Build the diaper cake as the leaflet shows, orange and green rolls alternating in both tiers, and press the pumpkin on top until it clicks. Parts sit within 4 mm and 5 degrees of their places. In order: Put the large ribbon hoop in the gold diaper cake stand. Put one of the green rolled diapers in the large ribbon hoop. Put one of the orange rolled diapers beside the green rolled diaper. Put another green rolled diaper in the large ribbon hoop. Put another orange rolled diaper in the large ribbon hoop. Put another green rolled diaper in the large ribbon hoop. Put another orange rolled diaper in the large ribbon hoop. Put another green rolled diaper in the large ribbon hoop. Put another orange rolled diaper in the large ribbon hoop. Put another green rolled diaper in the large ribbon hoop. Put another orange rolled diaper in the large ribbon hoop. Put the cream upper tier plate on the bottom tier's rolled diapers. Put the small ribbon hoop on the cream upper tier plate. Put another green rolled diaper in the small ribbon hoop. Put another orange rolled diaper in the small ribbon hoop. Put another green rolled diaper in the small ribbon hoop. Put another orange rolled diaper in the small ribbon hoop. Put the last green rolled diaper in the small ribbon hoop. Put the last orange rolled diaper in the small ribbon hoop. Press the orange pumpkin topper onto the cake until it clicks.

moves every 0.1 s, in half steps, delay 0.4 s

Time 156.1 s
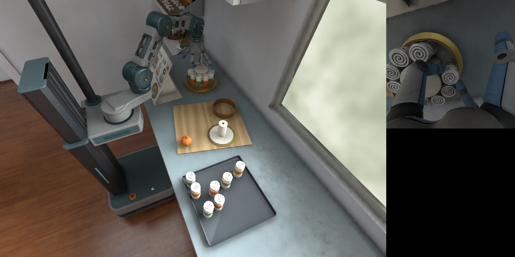C551 R506687548501600500558499581039t500471658i618500643m500529658r382500643e460600497

Ri503500498m500501500r497500498
Ri504500497r496500497
Ri505500497r496500497
Rr497500497
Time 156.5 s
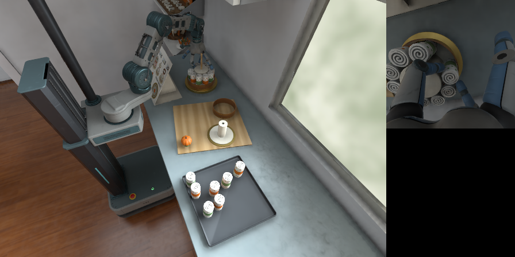C551 R506687548501600500558499581045t500468658i618500643m500532658r382500643e460600496

Ri502500498
Rr499500499
R500492500
R500478500
R501456494500500502500t500496500m500504500
R503428482
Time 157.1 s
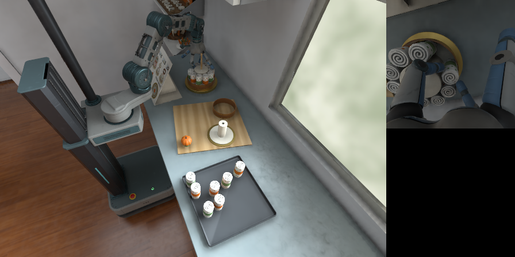C551 R506687548501600500558499581046t500468658i624500639m500532658r376500639e460600497

R509412467
R512408449
R514412437
R514412433
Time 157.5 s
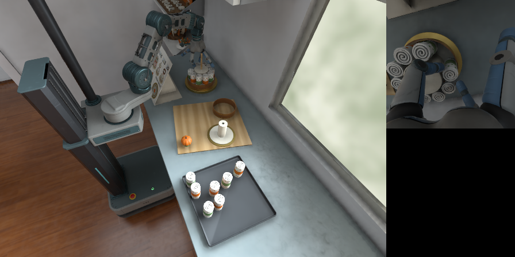C551 R506682548501600500558500581047t500467658i624500638m500533658r376500638e459598496

R514424437
R513446445
R513472441
R515496428
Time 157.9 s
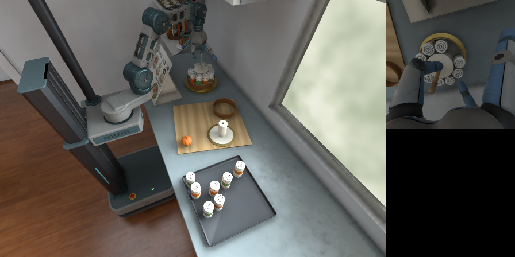C551 R509661537501600500558499581053t500464658i624500638m500536658r376500638e457591484

R520510410
R522516398
R523518394
R523518392e493488452
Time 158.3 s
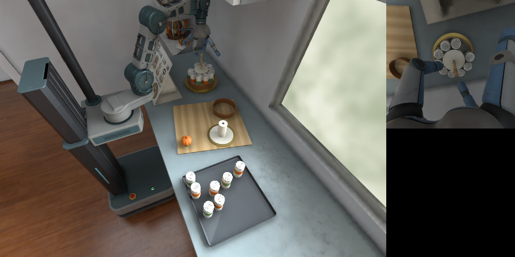C551 R511652526501600500558499581053t500464658i624500638m500536658r376500638e456588478

R523518392
R523518394
R523518392
R523520392
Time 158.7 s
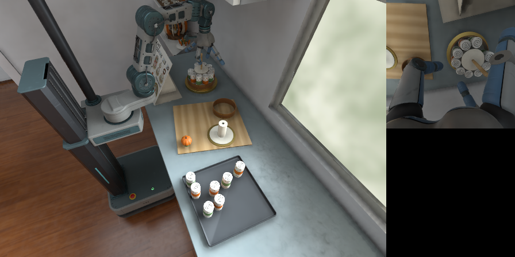C551 R516655503500600500558500581053t500464658i624500638m500536658r376500638e454583464

R523520392
R523518392
R523518392
R523518394
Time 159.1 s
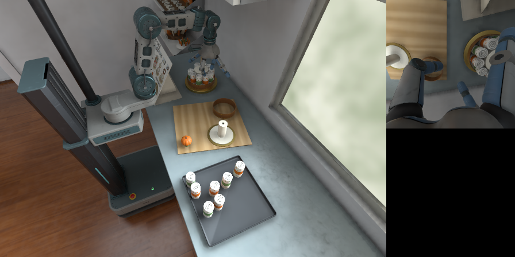C551 R522659480500600500558499581053t500464658i624500638m500536658r376500638e455582454

R525518395
R523520392
R523520392
R523518392
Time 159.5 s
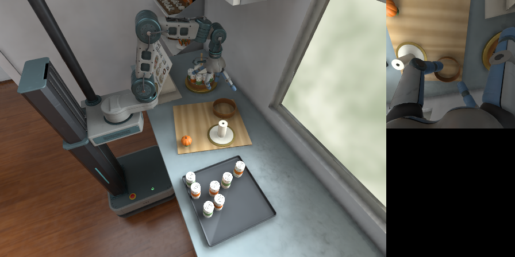C551 R526663460500600500558500581053t500464658i624500638m500536658r376500638e457582447

R523518394
R523520394
R525520393498500500500
R523518392
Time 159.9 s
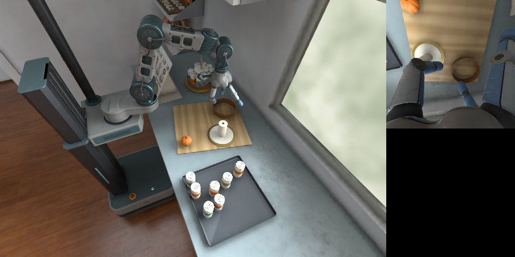C551 R531667438500600500558500581053t500464658i624500638m500536658r376500638e461583437

R523518392
R523518392
R523520394
R523520394
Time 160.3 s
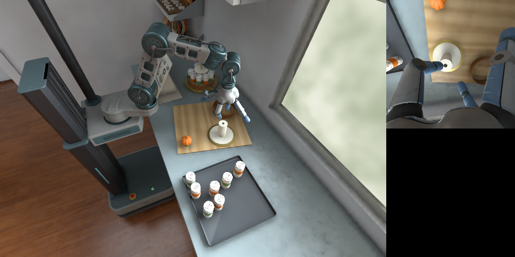C551 R537671415500600500558500581053t500464658i624500638m500536658r376500638e468586426

R523518392
R523518392
R522520396
R521520402
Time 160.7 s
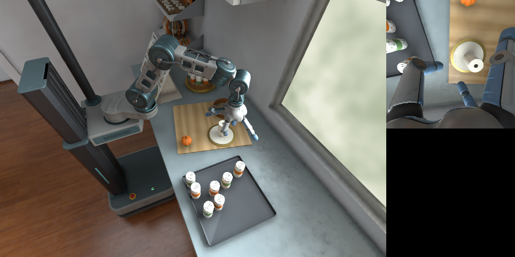C551 R542675392499600500558500581053t500464658i624500638m500536658r376500638e476592414

R519516418
R513510443
R507504469
R504500488
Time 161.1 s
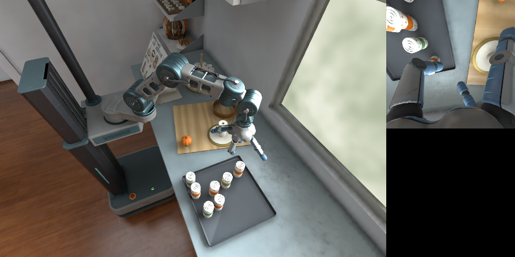C551 R547679367499600500558500581053t500464658i624500638m500536658r376500638e484605396

hold
hold
hold
hold
